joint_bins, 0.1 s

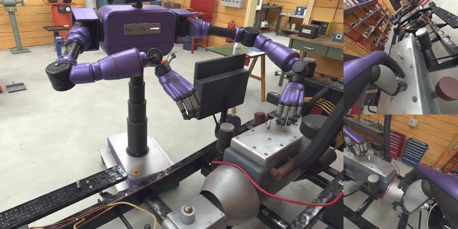R joints 77 29 -76 113 49 -70 74, 713 34 1019, -5 31 -95, 96 27 3, 66, tips 26 36 218, 37 128 220, 7 128 219, -22 129 212, -48 132 191. L joints 87 58 -99 59 131 -58 -71, 857 643 893, 2 0 -100, -55 84 -1, 26, tips 26 -56 218, 37 -108 219, 7 -108 219, -22 -109 213, -48 -112 191. Torso joints 494. Camera 1799 -674 1677, -77 43 -47, 46 88 5

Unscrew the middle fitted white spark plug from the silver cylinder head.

128 128 128 128 128 128 128 100 128 128 128 128 128 128 128 128 128 128 128 128 128 128 128 128 128 128 129 127 128 127 39 128 128 128 128 128 128 128 128 128 128 128 128 128 128 128 128
